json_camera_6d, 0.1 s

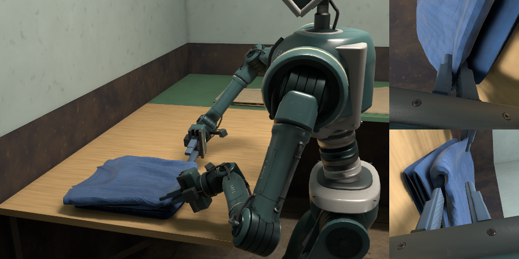R -17 92 1601, -29 54 -79, -10 -84 -53, 32. L -81 199 1369, -85 35 40, 44 88 15, 8. Base. Camera 1489, -3 -94 -33
{"right": {"position": [-0.017, 0.092, 1.601], "rotation": [0.952, 0.078, -0.297, -0.097, -0.841, -0.532], "gripper": 0.032}, "left": {"position": [-0.081, 0.199, 1.369], "rotation": [0.295, -0.304, 0.906, 0.441, 0.884, 0.154], "gripper": 0.008}, "base": [0.000, 0.000, 0.000]}

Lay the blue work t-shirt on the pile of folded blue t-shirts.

{"right": {"position": [-0.017, 0.087, 1.611], "rotation": [0.949, 0.082, -0.305, -0.098, -0.841, -0.532], "gripper": 0.034}, "left": {"position": [-0.082, 0.199, 1.369], "rotation": [0.295, -0.304, 0.906, 0.441, 0.884, 0.154], "gripper": 0.006}, "base": [0.000, 0.000, 0.000]}
